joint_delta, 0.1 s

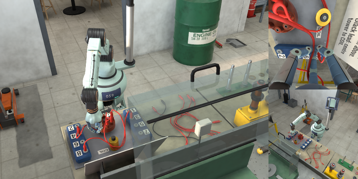R joints 25 34 85 5 54 0, 504 -228 160, 1 2 -100, 89 -46 0, 0, tips 0 -6 147, 6 3 148, -4 3 148. Torso joints 282. Base. Camera 1617 -423 1280, -74 29 -60, 38 92 -3

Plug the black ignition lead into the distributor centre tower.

R498528532495436504543t500527481i465480467m532480468
